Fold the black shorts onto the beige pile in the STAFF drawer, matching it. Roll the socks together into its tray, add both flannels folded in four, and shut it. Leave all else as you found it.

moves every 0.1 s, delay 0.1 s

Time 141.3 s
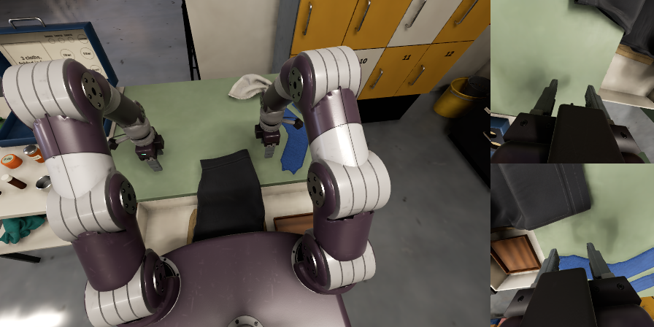C558 R516665368500600500486500599055e527556323 L424665355500600500514500401056e434553312 E492558

R480506501497497500500 L538506506497497499500
R480505500497498500500 L538505505497497499500
R480505500497498500500 L538505504497498499500
R480505500497497500500 L538506505497498498500
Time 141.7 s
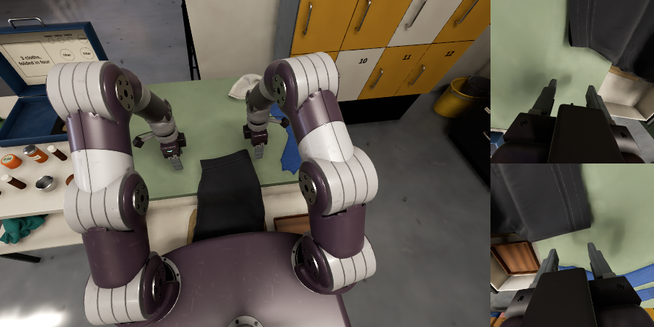C558 R507668368501600494483506598058e521560325 L441668357500600494518494402059e443556316 E492558

R480505500497497500504 L538506505498497498504
R480505501497498499500 L538505505498497499500
R481504501497498499500 L536505504497498499500
R488502500 L522503502
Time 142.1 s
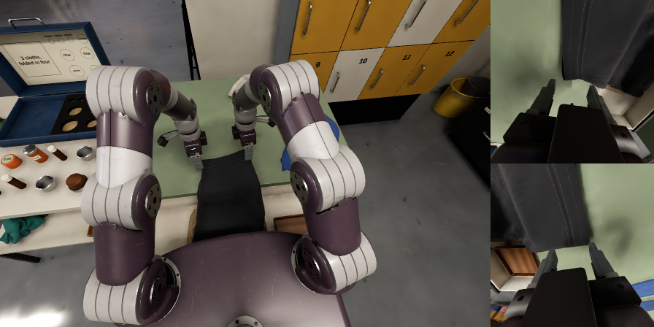C558 R498670369503599489479511597062e516566328 L457671359501599490522490403063e452560319 E492558

hold
hold
hold
L500499500
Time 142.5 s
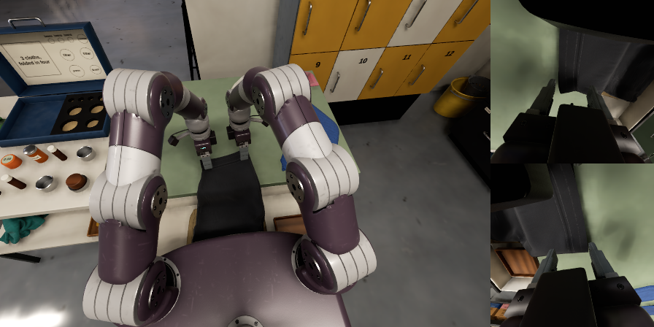C558 R495671369503599488478512597062e514567329 L463672360502599488522488403063e455562320 E492558

hold
hold
hold
R499507501 L500506500500502499500
